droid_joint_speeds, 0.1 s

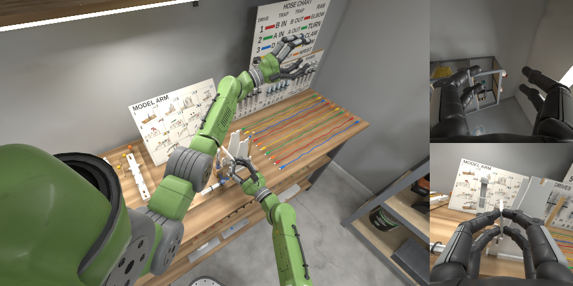R joints -26 -11 37 56 112 -43 -17, 538 183 134, 48 88 0, 85 -46 26, 0, tips 18 -7 146, 18 8 146, -18 8 146, -18 -7 146. L joints 6 19 63 22 121 -56 103, 781 92 503, 67 -64 37, -29 23 93, 70, tips 18 43 145, 18 -43 145, -18 -43 145, -18 43 145. Torso joints 779. Base. Head 29 49. Camera 104 39 773, 58 32 -75, 48 -88 0

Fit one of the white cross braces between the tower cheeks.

[0.00, 0.12, -0.14, -0.08, 0.13, -0.02, -0.15, 1.00, 0.000, 0.000, 0.000, 0.000, 0.000, 0.000, 0.000, 0.000, 0.000, 0.000, 0.000, 0.000, 0.00, 0.02, -0.02, -0.01, 0.01, 0.00, -0.01, 0.44, 0.000, 0.000, 0.000, 0.000, 0.000, 0.000, 0.000, 0.000, 0.000, 0.000, 0.000, 0.000, 0.000, 0.000, 0.000, 0.00, 0.00, 0.00]
